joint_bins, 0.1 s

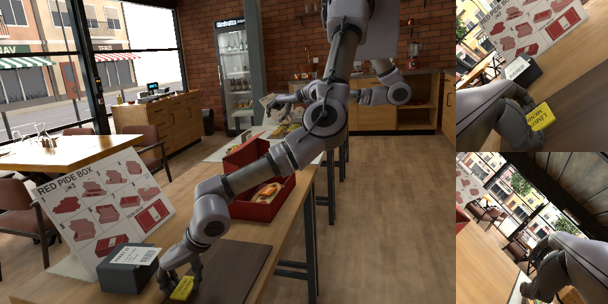R joints -35 9 135 0 -31 0, 376 -290 1058, 53 -6 -85, 84 14 52, 40, tips 15 20 124, 23 74 125, 5 74 125, -11 40 66, -27 37 59. L joints 4 39 57 64 -36 -35, 418 599 825, 0 0 -100, -100 0 0, 40, tips 15 -19 124, 23 -74 125, 5 -75 125, -13 -72 122, -33 -70 109. Torso joints 616. Base. Camera 23 1186 1339, 37 -89 -27, -93 -35 -11

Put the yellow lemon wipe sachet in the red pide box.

128 128 128 128 128 128 106 128 128 128 128 128 128 128 128 128 128 128 128 128 128 128 128 128 128 128 128 128 61 128 128 128 128 129 128 128 128 128 128 129 127 128 128 128 128 128 128 128
